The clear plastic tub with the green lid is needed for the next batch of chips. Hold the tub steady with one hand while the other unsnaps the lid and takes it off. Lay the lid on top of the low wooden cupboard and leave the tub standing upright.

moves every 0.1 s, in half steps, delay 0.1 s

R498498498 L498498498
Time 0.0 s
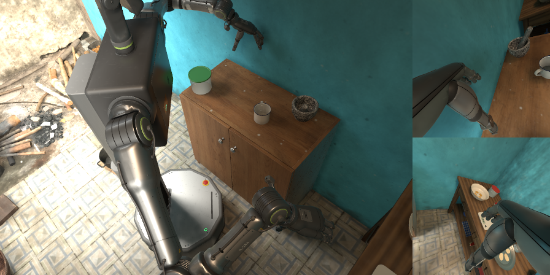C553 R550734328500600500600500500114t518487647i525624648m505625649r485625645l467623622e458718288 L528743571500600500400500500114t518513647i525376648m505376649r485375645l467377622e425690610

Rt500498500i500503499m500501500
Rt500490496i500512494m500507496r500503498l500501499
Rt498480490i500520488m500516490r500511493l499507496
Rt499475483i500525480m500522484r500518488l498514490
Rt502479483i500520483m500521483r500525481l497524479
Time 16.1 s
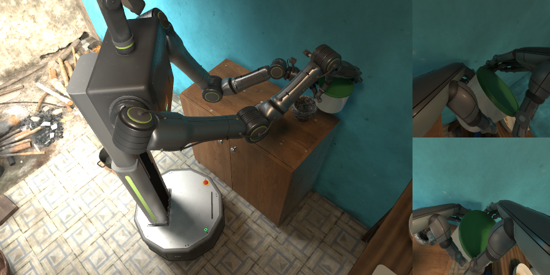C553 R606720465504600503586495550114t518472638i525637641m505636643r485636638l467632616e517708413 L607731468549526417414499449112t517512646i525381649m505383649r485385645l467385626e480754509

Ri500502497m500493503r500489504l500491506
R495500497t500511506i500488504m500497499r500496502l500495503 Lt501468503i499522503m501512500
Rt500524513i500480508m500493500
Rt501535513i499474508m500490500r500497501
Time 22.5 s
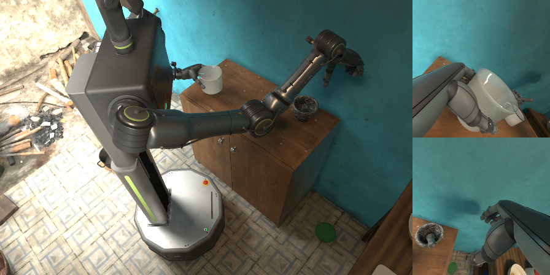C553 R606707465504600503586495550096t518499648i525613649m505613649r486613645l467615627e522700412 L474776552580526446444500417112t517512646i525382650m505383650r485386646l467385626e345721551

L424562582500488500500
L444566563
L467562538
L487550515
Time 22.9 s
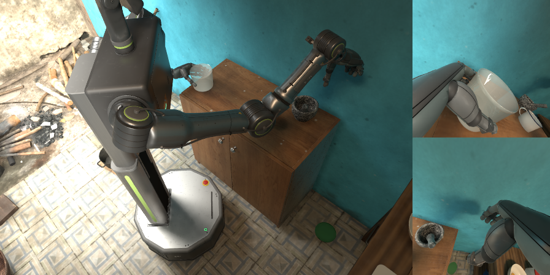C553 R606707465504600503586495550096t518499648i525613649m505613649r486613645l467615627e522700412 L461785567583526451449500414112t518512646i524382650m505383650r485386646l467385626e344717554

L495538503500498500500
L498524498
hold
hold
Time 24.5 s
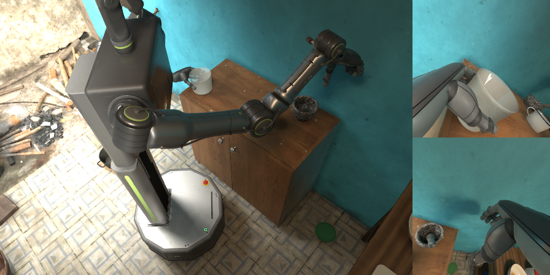C553 R606707465504600503586495550096t518499648i525613649m505613649r486613645l467615627e522700412 L460793570584526452450500413113t518512646i524381649m505382650r485386646l467385626e347722552

hold
Lt500498501i500503501m500499500r500499500l500499499
Lt500498501i500501500m500498500r500498500l500498499
Lt501499501i500497499m500494499r500493500l500495497
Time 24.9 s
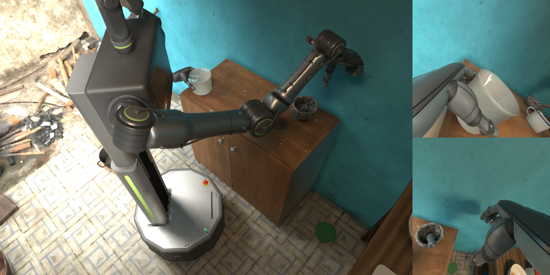C553 R606707465504600503586495550096t518499648i525613649m505613649r486613645l467615627e522700412 L460793570584526452450500413114t517519645i525378649m505382650r485385646l467385627e347722552

Lt501500499i500489494m500490496r500487497l499490495
Lt501501498i500485491m500487494r500485495l499485491
Lt501505495i501483487m500487493r500487494l500488492
Lt500508495i500489492m500488492r500489493l500487491
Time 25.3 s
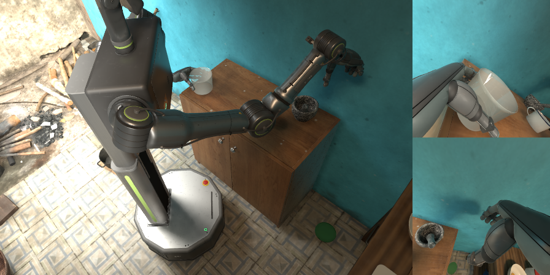C553 R606707465504600503586495550096t518499648i525613649m505613649r486613645l467615627e522700412 L460793570584526452450500413114t518521643i525369645m505372647r485373643l467377622e347722552

Lt500510494i500492494m500488491r500490493l499486489
Lt498510494i500493495m500489491r500491492
Lt499508494i500495496r500490493
Li500498498l499495495
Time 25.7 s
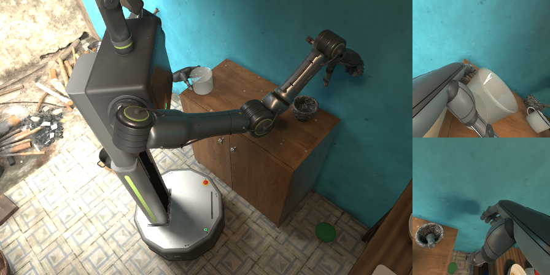C553 R606707465504600503586495550096t518499648i525613649m505613649r486613645l467615627e522700412 L460793570584526452450500413114t518532637i525356635m505356636r485359634l467362611e347722552

R497498497 L498498498l499496496
R502504481500502500500 L487496505r500499499
R508514459500506502500 L470494515m500501500
R515526429500510502500 L447490528
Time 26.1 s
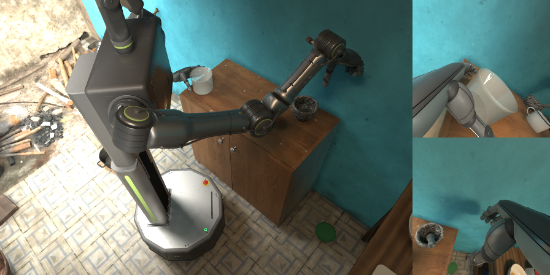C553 R606707465504600503587495550096t518499648i525613649m505613649r486613645l467615627e522700412 L459793570584526452450500413114t517536634i525354633m505353633r485352630l466357606e347722552

R522538405503514503500 L425484539
R527544388503516503500 L410470548
R529548381503516503500 L403452552
R529548379501516504500 L404436558502500500500t501500500
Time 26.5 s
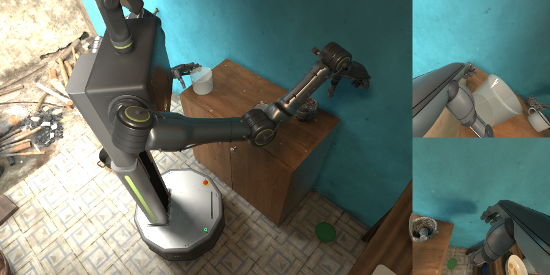C553 R611714449503600503590496542096t518499648i525613649m505613649r486613645l467615627e523707400 L446790577584526452450500413114t517536633i525354633m505354633r485353630l465357606e342712557

R529550379501516504500 L407426561503500497500
R527552381501518504500 L415422572509500496500
R528560385501516504500 L423422580517500492500
R526570392500516502500 L432424591524502489500
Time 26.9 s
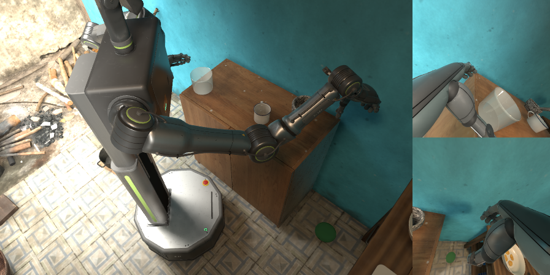C553 R616723429501600504594498533096t518499648i525613649m505613649r486613645l467615627e523711387 L431778588584527452450503414114t518537633i525354633m505354633r485352630l465357606e339695565

R525582400500514502500 L440426599528502488500
R522592411502512502500 L443428603530502487500
R520600422502510502500 L445428604532502487500
R517610435 L447428604532502485500
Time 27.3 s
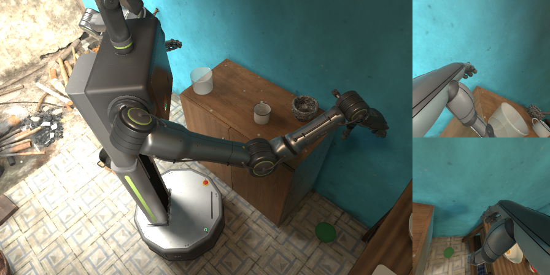C553 R620737412499600505597500526096t518499648i525613649m505613649r486613645l467615627e521716378 L421766605585530456449520416114t518537633i525354633m505354633r485352630l465357606e342686574

R513618446500506500500 L447426604532502485500
R509624459 L447426604532502485500
R508626470 L447428604532502487500
R506610480 L452438590528502488500
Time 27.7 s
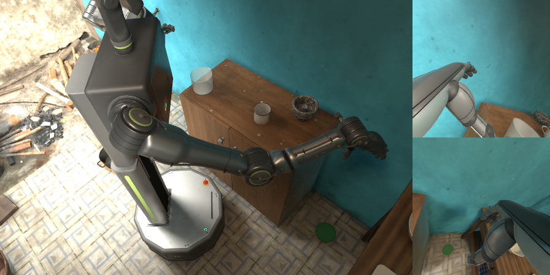C553 R623757404498600505597500523096t518499648i525613649m505613649r486613645l467615627e518721375 L412754624586532460450539423114t518537633i525354633m505354633r485352630l465357606e347683580

R503588487 L462450572523502491500
R501554494 L477468544515500493500
R499526496 L488482521
hold
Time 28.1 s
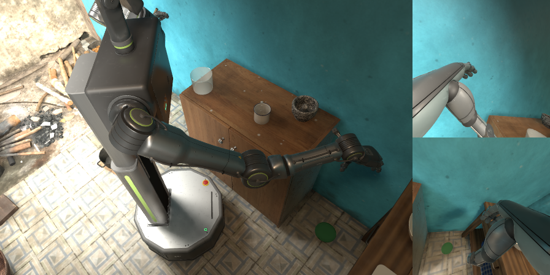C553 R624771402498600505597500523096t518499648i525613649m505613649r486613645l467615627e517722375 L406746635587533463450550429114t518537633i525354633m505354633r485352630l465357606e351685583

hold
hold
R498498498
hold
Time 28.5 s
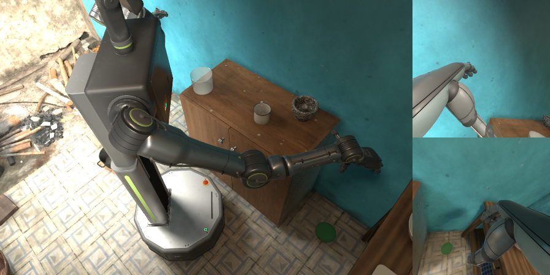C553 R624772401499600505597500523096t518499648i525613649m505613649r486613645l467615627e516722375 L406746636587532463451552430114t518537633i525354633m505354633r485352630l465357606e351685584

hold
hold
R498498500
hold
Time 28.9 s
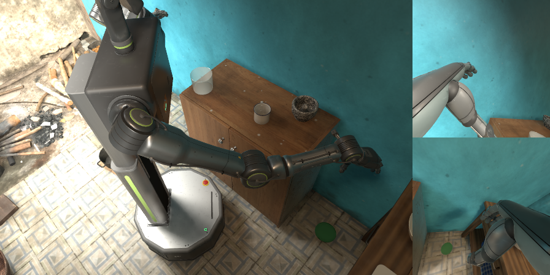C553 R624772402499600505597500523096t518499648i525613649m505613649r486613645l467615627e516722375 L406746636587532463451552429114t518537633i525354633m505354633r485352630l465357606e351685584

hold
hold
hold
Rt500499500i499501500m500497500
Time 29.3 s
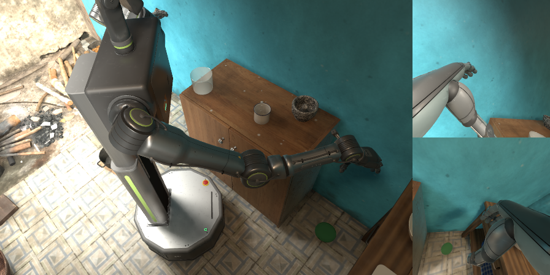C553 R624772402499600505597500523096t518499648i525613649m505613649r486613645l467615627e516722375 L406746636587532463451552429114t518537633i525354633m505354633r485352630l465357606e351685584

Rt501496500i498504500m500477495r499489500l501495502
Rt500492500i495508500m500453476r500454484l503473504
Rt500490499i494509499m502446450r502437455l508439487
Rt500492499m502466451r503452438l508437455
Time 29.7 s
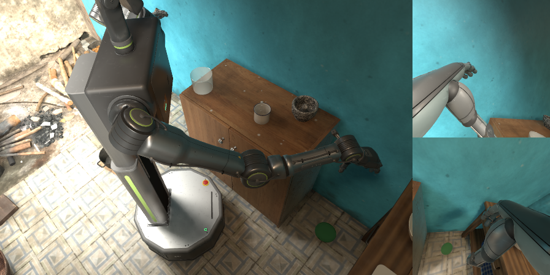C553 R624772402499600505597500523087t518493648i521620649m505576634r485581638l469596631e516722375 L406746636587532463451552429114t518537633i525354633m505354633r485352630l465357606e351685584

Ri498503499m502486469r502481452l504464443
Rl501493459
Rm500499494l500502487
Rr500500498l501500498
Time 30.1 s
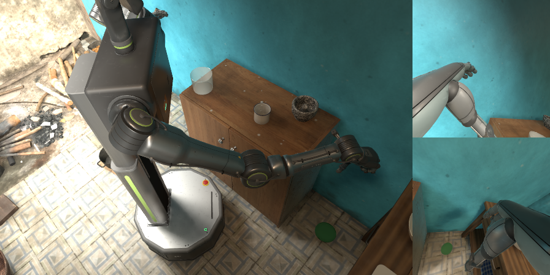C553 R624772402499600505597500523083t518487647i518624648m507552593r488548580l474546574e516722375 L406746636587532463451552429114t518537633i525354633m505354633r485352630l465357606e351685584

R497500497l501500498 L498500498
R497504497e502504502 L498506498e502512502
R497512497e502512502 L498514498e502518502
R498522498l500500499e502522502 L500522498e502526502
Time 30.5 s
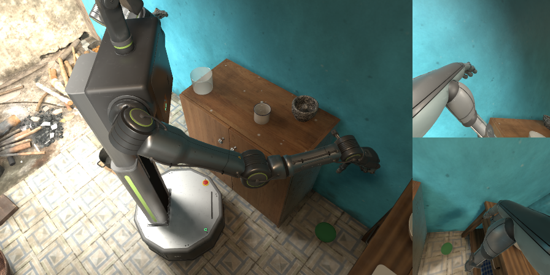C553 R624773402499600505597500523083t518487647i518624648m507552589r488548579l475546572e516722375 L406746636587532463451552429114t518537633i525354633m505354633r485352630l465357606e351686584

R500530498e502530502 L500528498e502534502
R500536498e502538502 L500536498e502540502
R498544498e502544502 L498544498e502548502
R498552498e500548502 L497552497e502558500
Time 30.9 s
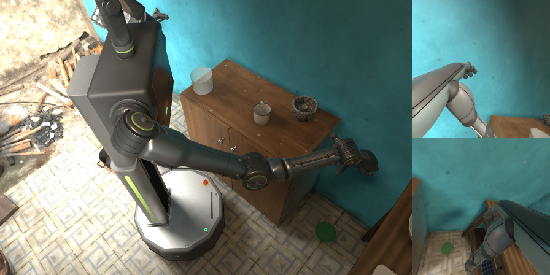C553 R624779402499600505597500523083t518487647i518624648m507552589r488548579l475546571e517729375 L406752636587532463451552429114t518537633i525354633m505354633r485352630l465357606e352693584

R498560498e501550504 L497558497e504566499
R498558498e501550504 L497558497e504564499
R498554498e503550503 L500554498e504562501
R498550498e502548502 L500550498e502556502
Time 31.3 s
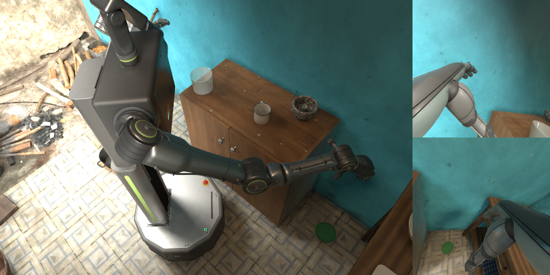C553 R624788402499600505597500523083t518487647i518624648m507552589r488548579l475546571e516736375 L406761636587532463451552429114t518537633i525354633m505354633r485352630l465357606e352701583

R498550498e502548502 L498548498e502554502
R498546498e502548502 L498546498e500550502
R498546498e502548502 L498546498e502552502
R498544498e502548502 L498546498e502550502
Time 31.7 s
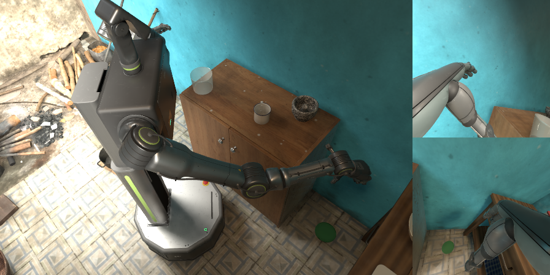C553 R624797402499600505597500523083t518487647i518624648m507552589r488548579l475546571e516747375 L406771636587532463451552429114t518537633i525354633m505354633r485352630l465357606e352712583

R498548498e502548502 L498548498e502554502
R498548498e502548502 L498548498e502552502
R500548498e502548502 L500548498e502552502
R500548498e502548502 L500546498e500550502
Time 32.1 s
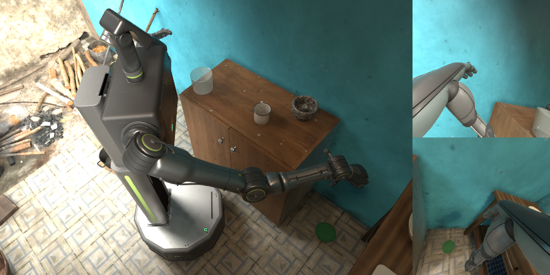C553 R624805402499600505597500523083t518487647i518624648m507552589r488548579l475546571e516753375 L406778636587532463451552429114t518537633i525354633m505354633r485352630l465357606e352718583

R500550498e502550502 L500550498e502554502
R498550498e502552502 L497550497e502554502
R498550498e500552502 L497550497e502556500
R498548498e500550502 L498548498e502554500
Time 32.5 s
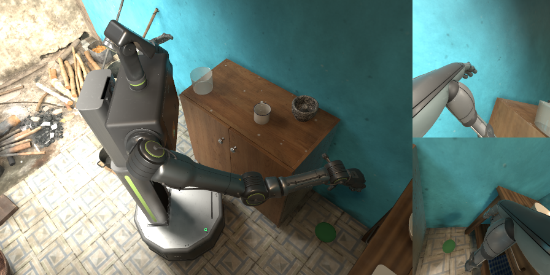C553 R624815402499600505597500523083t518487647i518624648m507552589r488548579l475546571e517764375 L406788636587532463451552429114t518537633i525354633m505354633r485352630l465357606e352729583

R498548498e502548502 L498548498e502554502
R498548498e502548502 L498548498e502554502
R498550498e502548502 L500548498e502554502
R498546498e502548502 L500544498e500548502
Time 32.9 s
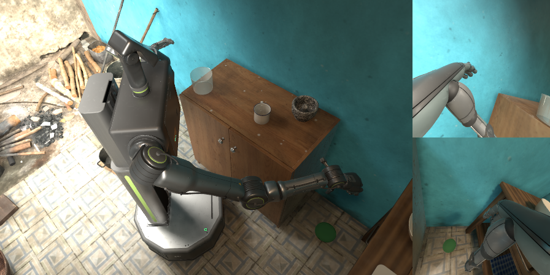C553 R624822402499600505597500523083t518487647i518624648m507552589r488548579l475546571e516770375 L406796636587532463451552429114t518537633i525354633m505354633r485352630l465357606e352736583

R498546498e502548502 L500544498e500548502
R500546498e502548502 L498546498e500550502
R500550498e502550502 L498550498e502556500
R500550498e502550502 L498550498e502556502
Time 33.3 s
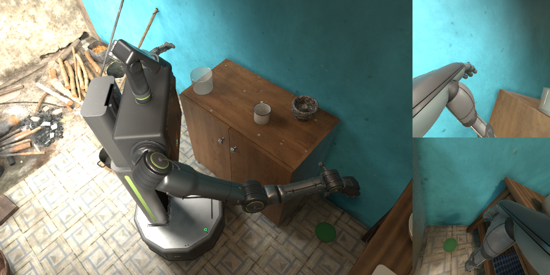C553 R624832402499600505597500523083t518487647i518624648m507552589r488548579l475546571e517781375 L406805636587532463451552429114t518537633i525354633m505354633r485352630l465357606e352746583

R498552498e500550502 L500552498e502558500
R498546498e500548502 L500546498e502550502
R498544498e500548502 L498544498e500550502
R498546498e502548502 L498546498e500550502
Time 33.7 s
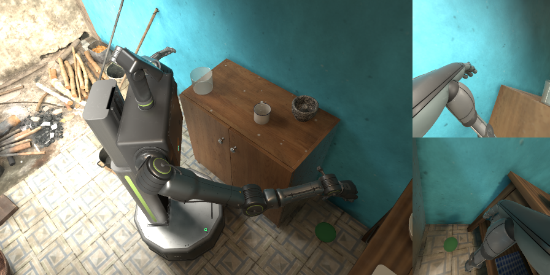C553 R624839402499600505597500523083t518487647i518624648m507552589r488548579l475546571e516787375 L406813636587532463451552429114t518537633i525354633m505354633r485352630l465357606e352753583

R498550498e502548502 L498550498e502554500
R498548498e502548502 L500548498e502552500
R500546498e502548502 L500546498e502552500
R500546498e502548502 L500546498e500550502
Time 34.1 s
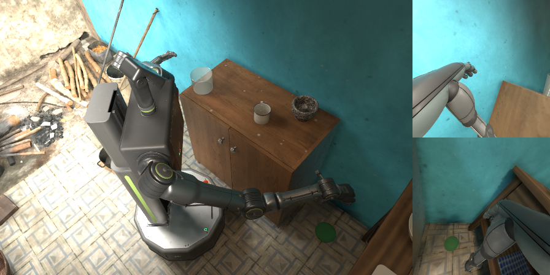C553 R624849402499600505597500523083t518487647i518624648m507552589r488548579l475546571e516798375 L406822636587532463451552429114t518537633i525354633m505354633r485352630l465357606e352763583

R500548498e502550502 L498548498e500552502
R498552498e502552502 L498552498e502556500
R498550498e500552502 L498550498e502554500
R498548498e500550502 L500548498e502554500
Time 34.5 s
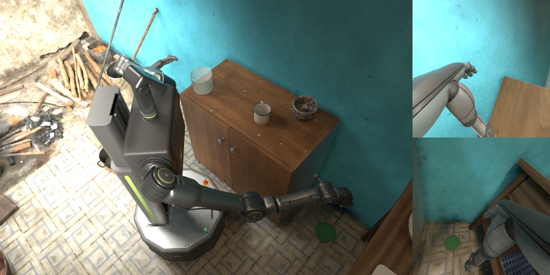C553 R624856402499600505597500523083t518487647i518624648m507552589r488548579l475546571e517804375 L406830636587532463451552429114t518537633i525354633m505354633r485352630l465357606e352770583

R498546500e502548502 L500546498e500550502
R498548500e502548502 L500546498e500550502
R500546500e502548502 L498544498e500548502
R500540498e502548500 L498540498e498542502
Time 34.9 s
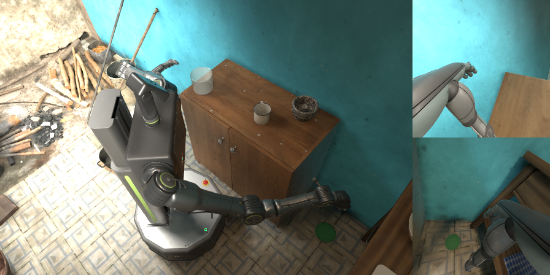C553 R624865402499600505597500523083t518487647i518624648m507552589r488548579l475546571e516813375 L406838636587532463451552429114t518537633i525354633m505354633r485352630l465357606e352778583

R500532498e502544500 L498532498e498534502
R498522498e502534500 L500524498e498528502
R498514498e502520500 L500516498
hold
